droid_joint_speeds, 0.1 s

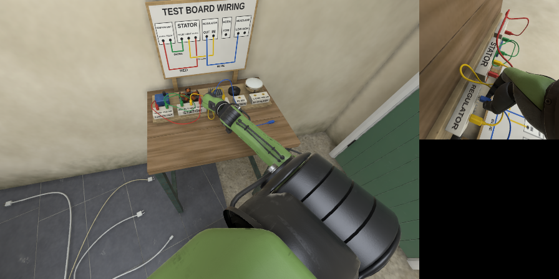R joints 3 38 94 -27 -39, 588 -461 71, 57 -75 -33, 80 61 0, 0, tips 15 36 124, 16 57 126, 6 44 67, -10 41 59. Torso joints 637. Base. Camera 107 -46 613, 46 -37 -81, -63 -78 0

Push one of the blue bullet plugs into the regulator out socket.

[-0.02, 0.02, -0.01, 0.03, 0.02, 1.00, 0.005, 0.023, -0.015, 0.005, -0.021, -0.014, 0.000, 0.001, -0.015, 0.000, 0.000, 0.000, 0.000, 0.000, 0.000, 0.00]
